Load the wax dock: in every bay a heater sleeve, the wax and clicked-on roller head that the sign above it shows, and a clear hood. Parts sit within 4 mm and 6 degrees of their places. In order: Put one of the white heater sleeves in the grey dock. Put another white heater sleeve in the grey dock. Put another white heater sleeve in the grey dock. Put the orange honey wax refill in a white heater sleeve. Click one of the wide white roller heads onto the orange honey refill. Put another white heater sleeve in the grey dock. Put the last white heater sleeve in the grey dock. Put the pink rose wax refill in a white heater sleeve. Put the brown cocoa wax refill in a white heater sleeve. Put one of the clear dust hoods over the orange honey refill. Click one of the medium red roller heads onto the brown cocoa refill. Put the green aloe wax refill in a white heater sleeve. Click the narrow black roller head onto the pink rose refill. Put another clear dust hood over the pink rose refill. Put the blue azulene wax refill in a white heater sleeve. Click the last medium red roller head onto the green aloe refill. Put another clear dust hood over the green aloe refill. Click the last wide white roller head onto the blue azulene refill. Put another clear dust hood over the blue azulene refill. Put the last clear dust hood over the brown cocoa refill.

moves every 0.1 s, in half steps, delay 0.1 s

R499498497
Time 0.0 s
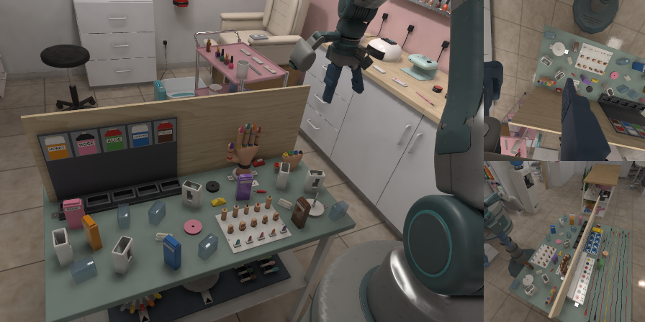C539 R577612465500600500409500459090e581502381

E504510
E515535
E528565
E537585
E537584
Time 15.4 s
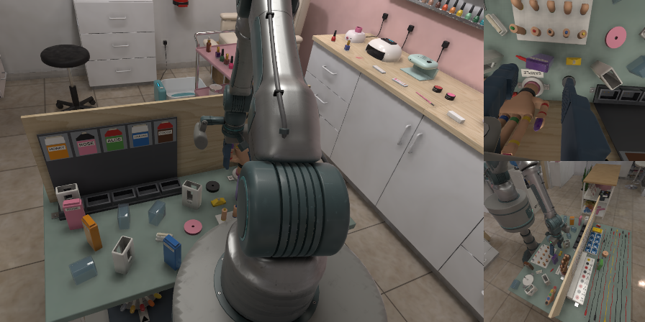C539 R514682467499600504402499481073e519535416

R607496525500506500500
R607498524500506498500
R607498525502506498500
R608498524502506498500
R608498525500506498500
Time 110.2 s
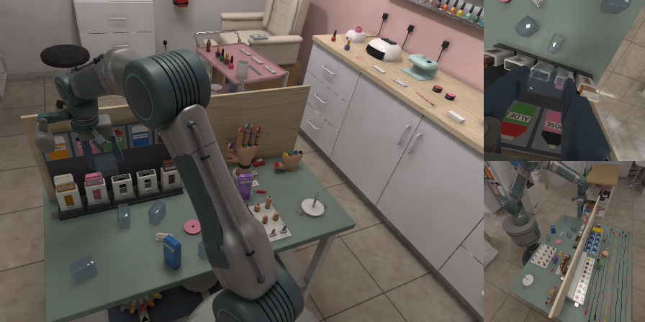C539 R413666436498600507410501456058e479566370

R390490493
R399498494
R425514495
R457522497
R483516499
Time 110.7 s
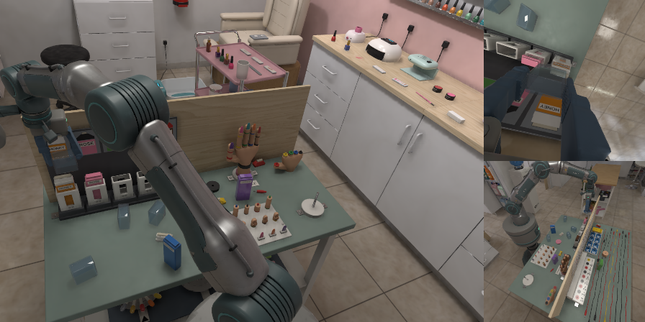C539 R386666434497600507410501457058e462581373

hold
hold
hold
hold
hold
R504498500
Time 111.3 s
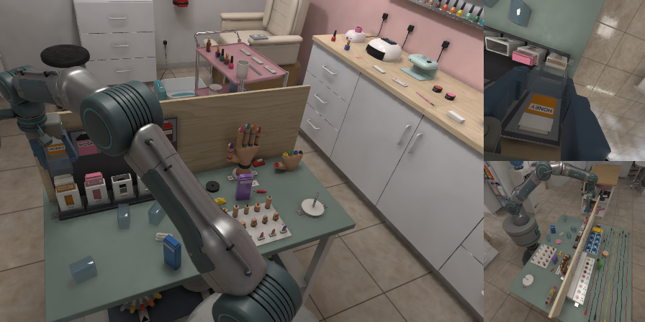C539 R383668434496600507410500457058e461583374

hold
R504498500
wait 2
R503496499
R501502498
R496512498498502499500
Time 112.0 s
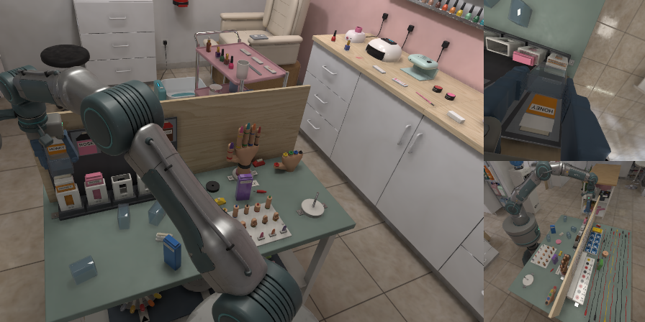C539 R384668434496600507410500457058e461583374

R496520498
R499524497
R502524496
R503522499
R503516499
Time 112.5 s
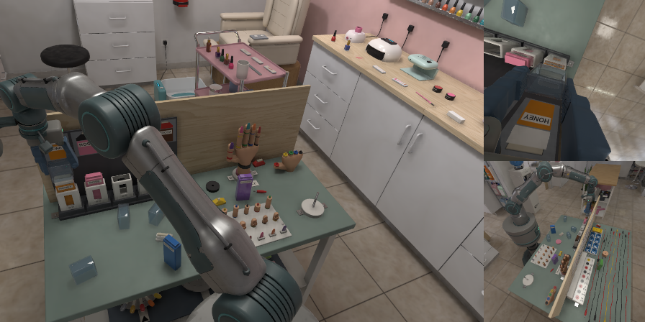C539 R383675434497600506409500458058e459585375

hold
R503500499
hold
hold
R503512499
R503526499
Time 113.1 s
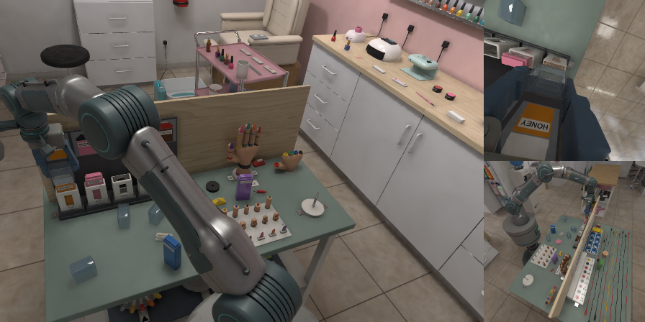C539 R383676434497600506409500458058e459586375

R503534499
R503526499
R503518499
R503510499
R501504498
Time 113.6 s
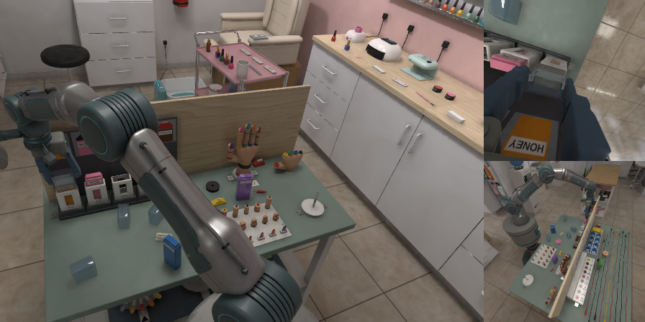C539 R383684434497600506409500458058e458588376

R501500498
hold
R503498499
R503498499500500500510
R503498499500500500506
hold
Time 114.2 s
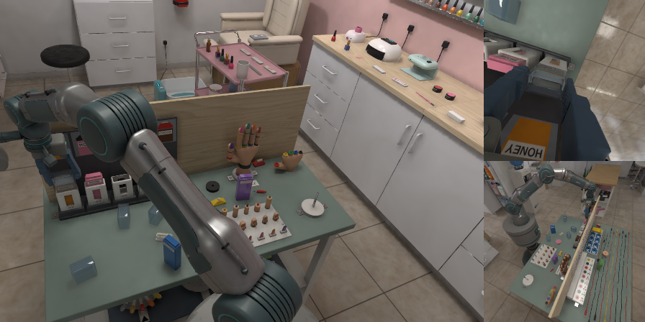C539 R383685434497600506409500458061e457589376

hold
R503492499
R501470498
R503444499
R521434503
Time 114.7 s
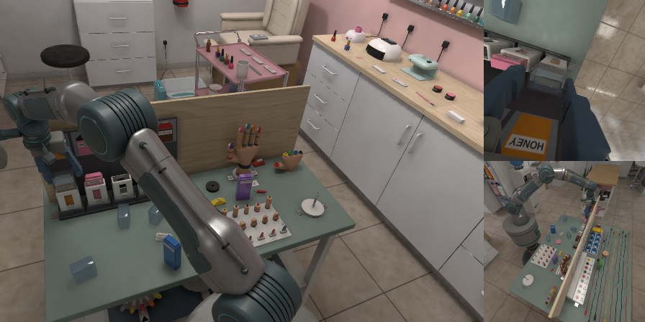C539 R383681434497600506409500458065e458588376

R543440511
R574462521500498500500
R595484528
R606500532502500501500
R607504531504500502500
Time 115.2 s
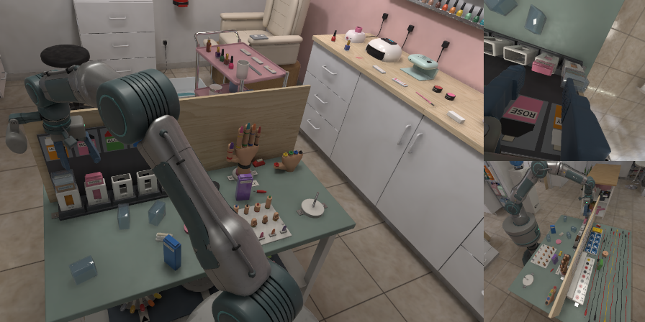C539 R399671439497600507410500457065e468577375

R607506531504498502500
R607506531505498503500
R606508533505500503500
R607506532507500503500
R606506533508500506500
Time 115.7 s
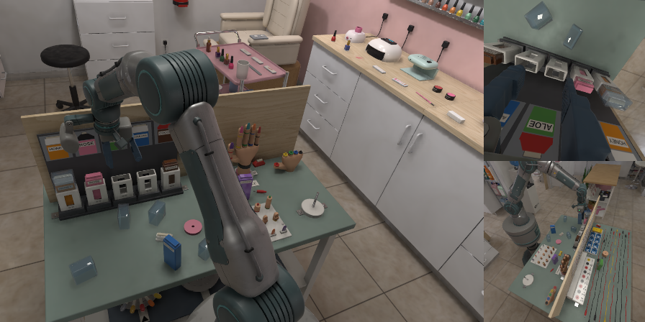C539 R426674448493599511410499457065e483566375

R607506532508500506494
R605508531509500504500
R603508530509500504500
R604508533511500505500
R604508533511500505500
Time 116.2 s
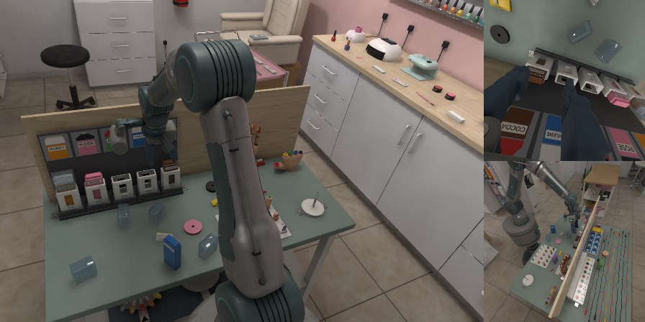C539 R454676457487597518410497456059e498560375

R604510533511500505500
R604510533511500505500
R604510533510500507500
R602508532510500507500
R602508533511500505500
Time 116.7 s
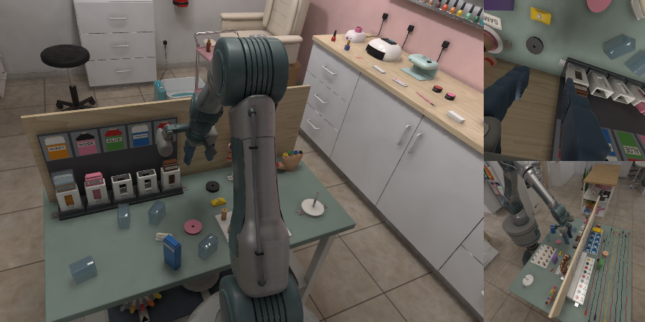C539 R481680466481594527411495455059e511558377

R602510531509500504500
R604510532509500504500
R604506532509498504500
R604506532509498504500
R602508532507498503500
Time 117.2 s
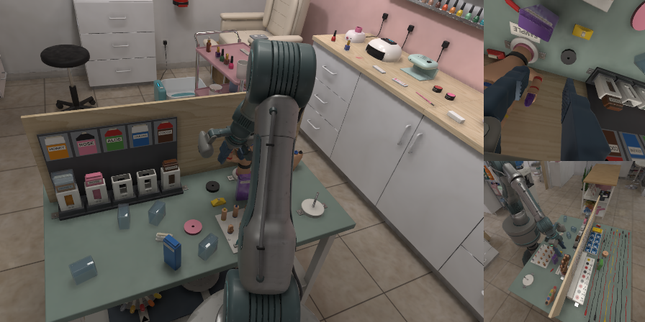C539 R509682476475591534412494454059e524560382

R601512534507498504500
R599516539505498503500
R596524545505496503500
R589534551504496502500
R576544553502496501500
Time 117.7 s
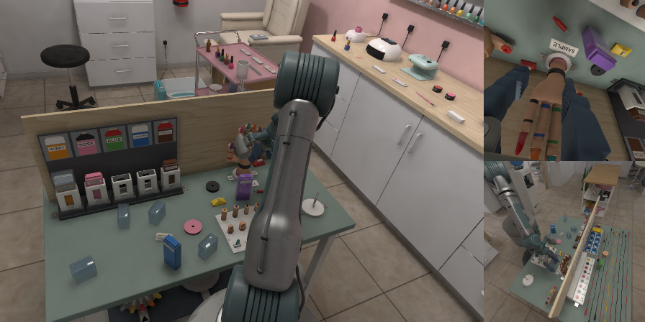C539 R535688486471588537413493450059e538567390

R562552550503496499500
R540552535
R520542518
R507522504501500498500
hold
